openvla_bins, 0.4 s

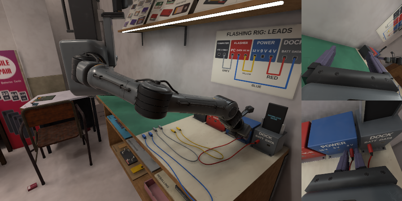R 446 167 729, 63 49 60, 53 29 -79, 21. L 78 -63 1204, 99 8 -9, -8 -13 -99, 94. Base. Camera 478, -3 -93 -36

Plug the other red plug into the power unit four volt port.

128 128 128 128 129 128 0 128 128 128 128 128 128 255 128 128 128
